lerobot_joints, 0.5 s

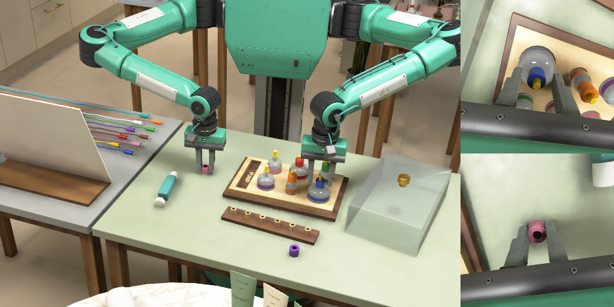R joints 86 38 -103 112 -99 77 -106, 512 -134 22, 1 0 -100, 2 -100 0, 23. L joints 104 38 -116 100 98 -71 59, 596 196 84, 1 0 -100, 2 -100 0, 40. Torso joints 602. Base. Camera 1887 216 959, -83 -17 -53, -21 98 1
{"right_j1.pos": 86.2, "right_j2.pos": 37.6, "right_j3.pos": -102.6, "right_j4.pos": 112.0, "right_j5.pos": -99.1, "right_j6.pos": 77.2, "right_j7.pos": -105.5, "right_grip.pos": 21, "left_j1.pos": 104.1, "left_j2.pos": 38.1, "left_j3.pos": -116.4, "left_j4.pos": 100.2, "left_j5.pos": 97.5, "left_j6.pos": -70.8, "left_j7.pos": 59.5, "left_grip.pos": 36, "t1.pos": 602.1, "forward.pos": 0.0, "left.pos": 0.0, "turn_left.pos": 0.0}

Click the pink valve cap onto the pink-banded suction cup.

{"right_j1.pos": 90.6, "right_j2.pos": 26.7, "right_j3.pos": -97.7, "right_j4.pos": 110.0, "right_j5.pos": -92.6, "right_j6.pos": 82.6, "right_j7.pos": -97.9, "right_grip.pos": 9, "left_j1.pos": 102.3, "left_j2.pos": 30.5, "left_j3.pos": -114.7, "left_j4.pos": 84.5, "left_j5.pos": 97.7, "left_j6.pos": -69.4, "left_j7.pos": 52.6, "left_grip.pos": 36, "t1.pos": 601.4, "forward.pos": 0.0, "left.pos": 0.0, "turn_left.pos": 0.0}
